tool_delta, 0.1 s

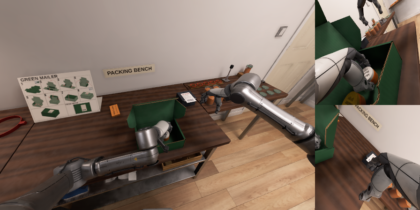R 304 451 499, 0 100 1, -51 -1 86, 85, tips 10 0 134, 25 101 136, 6 102 135, -12 102 132. L 49 568 384, 13 97 22, -50 26 -83, 51, tips 13 -13 134, 25 -78 136, 6 -84 135, -11 -79 132. Base. Camera 1385, 0 66 75, 100 0 0

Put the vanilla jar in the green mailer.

R500500500500500500499t500501500i500500500m500500500r500500500 L500501502500500500501t500500500i500499500m500499500r500499500 B500500500
